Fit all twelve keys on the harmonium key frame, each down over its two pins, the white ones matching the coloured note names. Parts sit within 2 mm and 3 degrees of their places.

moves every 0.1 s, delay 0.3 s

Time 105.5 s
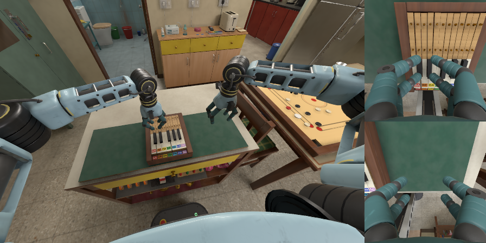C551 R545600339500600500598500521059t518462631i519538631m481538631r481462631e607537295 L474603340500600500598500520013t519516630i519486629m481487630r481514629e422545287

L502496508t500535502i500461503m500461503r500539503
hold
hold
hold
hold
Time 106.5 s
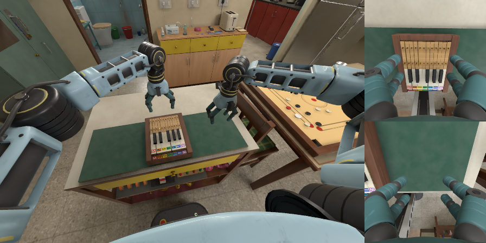C551 R545600339500600499598500521059t518462631i519538631m481538631r481462631e607537295 L479595353500600500598500521084t519550631i519450631m481451631r481550631e434543290

hold
hold
hold
hold
hold
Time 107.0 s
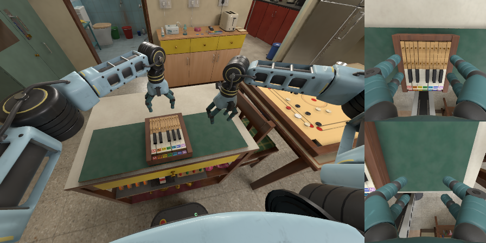C551 R545600339500600499598500521059t518462631i519538631m481538631r481462631e607537295 L479595353500600500598500521084t519550631i519450631m481450631r481550631e434543290

done
